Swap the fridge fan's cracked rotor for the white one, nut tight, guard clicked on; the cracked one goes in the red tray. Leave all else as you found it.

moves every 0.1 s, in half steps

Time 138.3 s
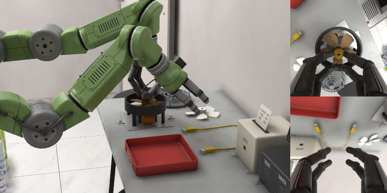C521 R535620554564573525465500594036t518474647i518526646m482526646r482474647e436621517 L502629595500600500404500526019t518517646i518482646m482494643r482506643e428589595

Re504502501 L480496501500386500500i499523490e486496502
L484496498500408500500i499522490e492502501
L488496498500436500500i499522490
L494496499498466500500i499522490
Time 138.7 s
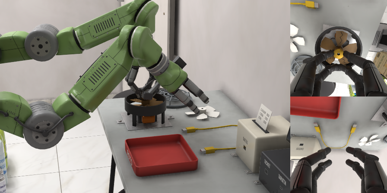C521 R535620554564573525465500594036t518474647i518526646m482526646r482474647e437621517 L499629595500600501409500459019t518517646i518482646m482494643r482506643e425590595

Li499522490
Li499522491
Li499522491
Lt500488495i499517494m500508496r500492496
L498498500t500496499i500506499m500503499r500497499
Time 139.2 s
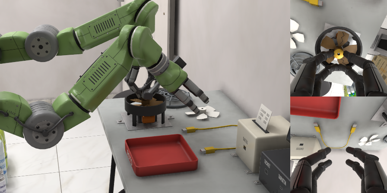C521 R535620554564573525465500594036t518474647i518526646m482526646r482474647e437621517 L499629595500600500411500455019t518517646i518482646m482494643r482506643e425590595

L498500500500502498500t500501500i500499500m500499500r500501500
Lt500501500i500499500m500499500r500501500
L498502500500506500500t500501500i500498500m500498500r500502500
L500502502500526500500t500502500i500498500m500498500r500502500
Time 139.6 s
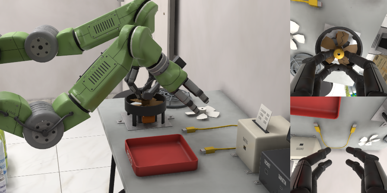C521 R535620554564573525465500594036t518474647i518526646m482526646r482474647e437621517 L499630595500600500408500460024t518520647i518480647m482492643r482508643e425590595

L504500501500550500500t500505500i500495500m500492501r500508501
L510498503500578500500i500494499m500488502r500512502
L512498500500604500500t500502500i500496500m500488503r500512503
L514498496500614500500i500499500m500491502r500509502
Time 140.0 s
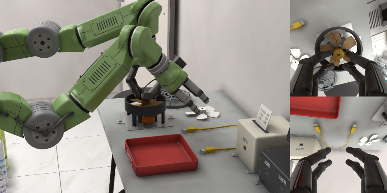C521 R535620554564573525465500594036t518474647i518526646m482526646r482474647e437621517 L502630595500600500403500523034t518524647i518475646m482481645r482519645e427587596

Re502502500 L513498494500616498500i500502501e510466497
L513498490500616498500i500502500m500497501r500503501e510476497
Re502490498 L508498487500616500500e514488496
L506498485500618500500e511494493
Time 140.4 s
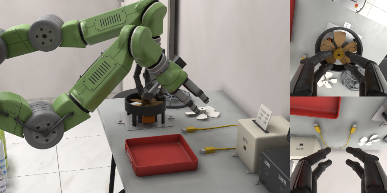C521 R535620554564573525465500594036t518474647i518526646m482526646r482474647e437621517 L505630593499600500456500590031t518524647i518476647m482477647r482523647e429582595

L504498483500618498500m500499500r500501500e507498493
L500498482500616498500e505500491
L494498483500616500500e503502492
L490498483500616500500e499502492
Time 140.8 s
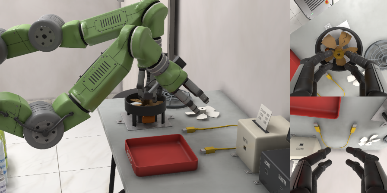C521 R535620554564573525465500594036t518474647i518526646m482526646r482474647e437621517 L505630589500600499541501591031t518524647i518477647m482477646r482523646e429582593

L488500485500616500500e495504495
L484498488500616500500e493504495
L483498492500616500500e491504495
L481500494500618500500e490506497
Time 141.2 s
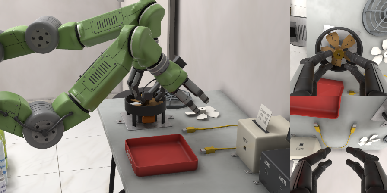C521 R535620554564573525465500594036t518474647i518526646m482526646r482474647e437621517 L503630587499600500593501537031t518524647i518477647m482476646r482524646e427583592

L480498499500618500500e488504500
Re500500500 L480498503500616500500e486500502
Re502502500 L481498507500616500500e486500504
L481500510500618500500e491506505
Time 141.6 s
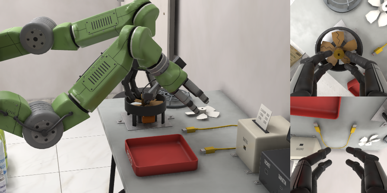C521 R535620554564573525465500593036t518474647i518526646m482526646r482474647e436621517 L499630587500600500582500443031t518524647i518477647m482476646r482524646e424583592

Re504502501 L485498512500618500500e491500505
L488498514500616500500e495500507
L490500515500612500500e497502506
L494500515500592500500e501498506
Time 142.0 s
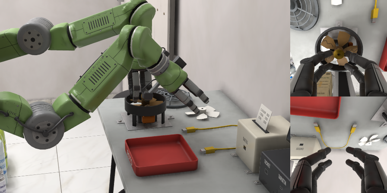C521 R535620554564573525465500594036t518474647i518526646m482526646r482474647e437621517 L497630591500600500512500401031t518524647i518477647m482476646r482524646e421584593

L497498510500564500500
L497498504500534500500
hold
L498498500
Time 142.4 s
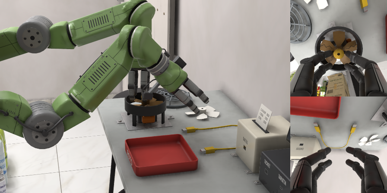C521 R535620554564573525465500594036t518474647i518526646m482526646r482474647e437621517 L497630591500600500489500401031t518524647i518477647m482476646r482524646e421583594

hold
Lt500496500i500503500m500503500r500497500
Lt500491500i500508500m500508500r500492500
Lt500496500i500503500m500503500r500497500
Lt500494498i500508498m500508498r500492498
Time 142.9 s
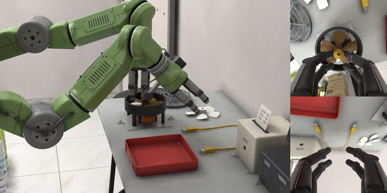C521 R535620554564573525465500594036t518474647i518526646m482526646r482474647e437621517 L497630591500600500490500401022t518519647i518481647m482481647r482519647e421583594

Lt500490495i500515494m500514494r500486494
Lt500484493i500523490m500521491r500479491
L498498500500496500500
L498498498500476500500t500484494i500523491m500511496r500489496
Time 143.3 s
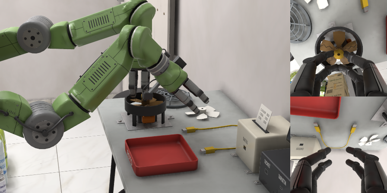C521 R535620554564573525465500594036t518474647i518526646m482526646r482474647e437621517 L497630591500600500491500400019t518517646i518483646m482494641r482506641e421583594

L497498494500452500500i500522491
L499498490500420500500
L502498486500396500500t500483493
L506498485500386500500
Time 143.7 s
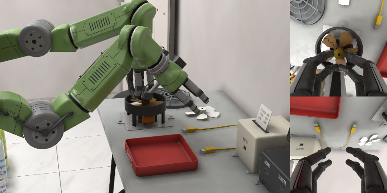C521 R535620554564573525465500594036t518474647i518526646m482526646r482474647e437621517 L497630589499600500545500411019t518518646i518483646m482494642r482506642e422586593

L508498487500382498500
L511498491500382498500e522510495
L513496494500382500500e520498497
Re502496500 L516496498500382500500e522498499
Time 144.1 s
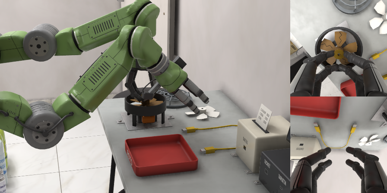C521 R535620554564573525465500594036t518474647i518526646m482526646r482474647e437621517 L500630587500600500598500478019t518517646i518483646m482494642r482506642e426588592

L516496502500382500500e520498499
L513496506500382500500e516496502
Re504500501 L511496511500382500500e517500504
L510496513500382500500e513498506
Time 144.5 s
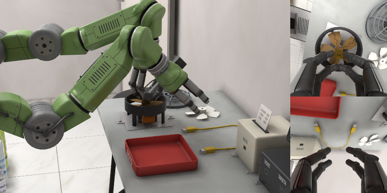C521 R535620554564573525465500594036t518474647i518526646m482526646r482474647e437621517 L504630587499600500585501553019t518517646i518483646m482494642r482506642e430588592

Re502496500 L508496515502382500500e513504506
L504496518502382500500e509502507
L500496518500384498500e505500509
L496494519500384498500e501498510
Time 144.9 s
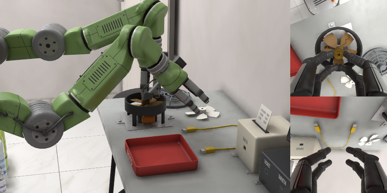C521 R535620554564573525465500594036t518474647i518526646m482526646r482474647e436621517 L506629591500600500502500600019t518517646i518483646m482494642r482506642e431589594

L492494519500382500500e499500508
L490496517500382500500e499500508
Re502500500 L486494514500382500500e493494507
L483494510500382500500e491494507
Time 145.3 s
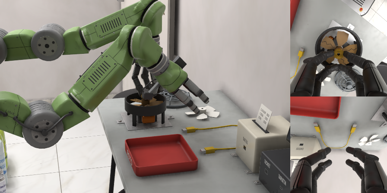C521 R535620554564573525465500593036t518474647i518526646m482526646r482474647e436621517 L504629594500600500424500565019t518517646i518483646m482494642r482506642e429589595

Re502500500 L481494509500382500500i499523489e489496506
Re502502502 L480494505500382500500e488494504
Re504504501 L480494501500388500500e488492502
L484494498500408500500e492498501
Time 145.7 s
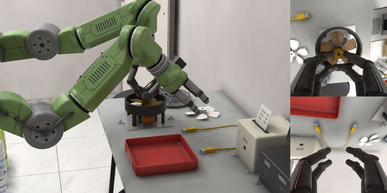C521 R535620554564573525465500594036t518474647i518526646m482526646r482474647e437621517 L500629595500600501401500483019t518517646i518483646m482494642r482506642e426589595

L488494500498436500500e498504500
Re502492500 L492494499498466500500
L496494501
hold
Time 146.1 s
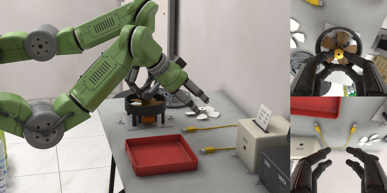C521 R535620554564573525465500594036t518474647i518526646m482526646r482474647e437621517 L499629595500600500411500454019t518517646i518483646m482494642r482506642e425589595

hold
Lt500488495i499517493m500507496r500493496
L496496502500502498500t500496499i500506498m500503499r500497499
L496496502500504498500t500501500i500499500m500499500r500501500
L498496502500508500500t500501500m500499500r500501500
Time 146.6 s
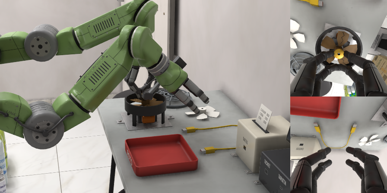C521 R535620554564573525465500594036t518474647i518526646m482526646r482474647e437621517 L499629595500600500410501456021t518518647i518482647m482494642r482507642e425590595

L500498502498526500500t500501500i500498500m500498500r500502500
L504500501498548500500t500502500i500498500m500498500r500502500
L510500503500578500500t500505499i500495499m500492501r500508501
L514500500500604500500i500495500m500489503r500511503
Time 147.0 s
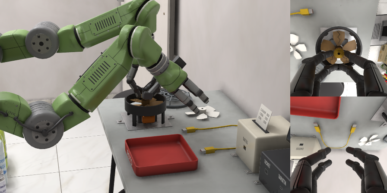C521 R535620554564573525465500594036t518474647i518526646m482526646r482474647e437621517 L500629596500600500402500481025t518521647i518480647m482492643r482509643e426587596

L514500496500614500500i500497500m500488503r500512503
L513498492500618498500t500500501m500491503r500509503
L511498491500616498500t500499500
L508498487500616500500m500497501r500503501e511486494
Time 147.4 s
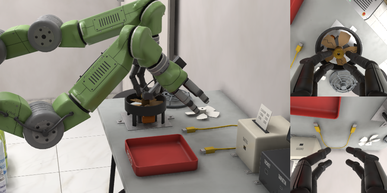C521 R535620554564573525465500594036t518474647i518526646m482526646r482474647e437621517 L504629595500600499422500562032t518524647i518476646m482479646r482521646e428582595

L506498485500618500500e511496494
L502498484500616500500m500498500e507498493
L500498482500616500500r500501500e503498492
L496498482500618500500e501500492
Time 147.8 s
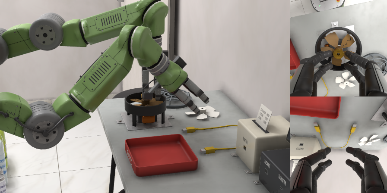C521 R535620554564573525465500594036t518474647i518526646m482526646r482474647e437621517 L506629591499600500509500600031t518523646i518476646m482477646r482523646e430581593

L490498483500618500500e497502492
L488498485500616500500e493502495
L484498488500616500500e491506495
L483498490500616500500e490508497
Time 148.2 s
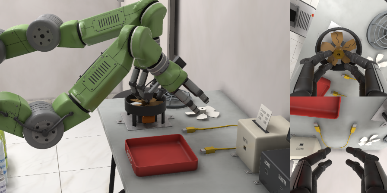C521 R535620554564573525465500594036t518474647i518526646m482526646r482474647e437621517 L504629588499600500582500557031t518523646i518476646m482476646r482523646e428582592

L481500494500616500500e490506499
L480498499500616500500e488504502
L480498503500618500500e488506502
Re502502500 L481498507500618500500e486502504
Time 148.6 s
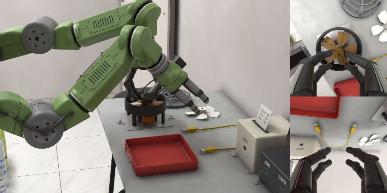C521 R535620554564573525465500594036t518474647i518526646m482526646r482474647e436621517 L500629587500600501596500472031t518523646i518476646m482476646r482523646e424583592

L481500510500616500500e491502505
L483500512500616500500e493504507
L488498516500618500500e497504506
L492498515500612502500e497496508
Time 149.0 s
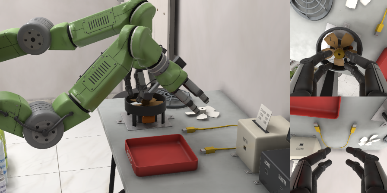C521 R535620554564573525465500594036t518474647i518526646m482526646r482474647e437621517 L497629590501600500540500408031t518523646i518476646m482476646r482523646e421584593

L494498513500592500500e503498506
L495498511500564500500
L497500506500534500500
hold
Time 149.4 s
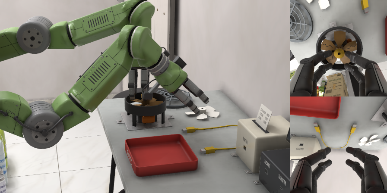C521 R535620554564573525465500594036t518474647i518526646m482526646r482474647e437621517 L497629592500600500490500400031t518523646i518476646m482476646r482523646e421583594

hold
hold
Lt500496500i500505500m500504500r500495500
hold
Lm500504500
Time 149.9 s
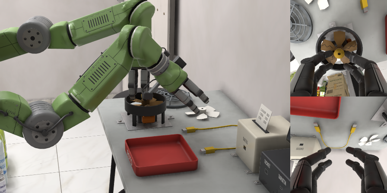C521 R535620554564573525465500594036t518474647i518526646m482526646r482474647e437621517 L497629592500600500490500401028t518521646i518478646m482478646r482521646e421583594

Lt500501500i500505500m500504500r500495500
Li500505500m500504500r500495500
Li500501500m500504500
Li500499500m500504500r500495500
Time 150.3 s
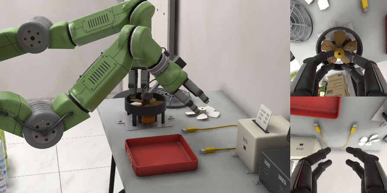C521 R535620554564573525465500594036t518474647i518526646m482526646r482474647e437621517 L497629592500600500490500401024t518522646i518482647m482483646r482515646e421583594

Lm500504500r500495500
Lm500504500r500495500
Lm500504500r500495500
Lm500505500r500495500
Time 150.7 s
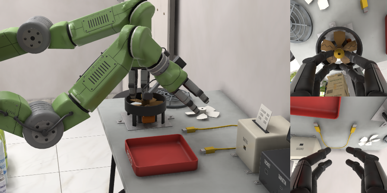C521 R535620554564573525465500594036t518474647i518526646m482526646r482474647e437621517 L497629592500600500490500401025t518522646i518481647m482487646r482510647e421583594

Lr500495500
Lm500505500r500496500
Lm500505500r500497500
Lm500505500
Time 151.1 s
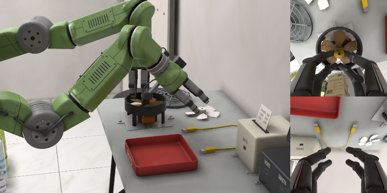C521 R535620554564573525465500594036t518474647i518526646m482526646r482474647e437621517 L497629592500600500490500401025t518522646i518481647m482492647r482506647e421583594

Lt500497499i500506498m500505497r500494497
Lt500490497i500515494m500513493r500485492
Lt500496500i500501500m500503499r500498499
Lt500498500i500505499m500506498r500494498
Lt500492497i500513495m500515493r500486493
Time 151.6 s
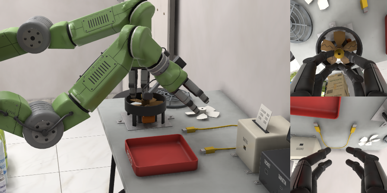C521 R535620554564573525465500594036t518474647i518526646m482526646r482474647e437621517 L497629592500600500490500401022t518520646i518482647m482493647r482505647e421583594

Lt500486494i500523490m500523487r500477487
Lt500486494i500523490m500523487r500477487
L498500498500488500500t500486495m500523488r500476487
L497502492500466500500
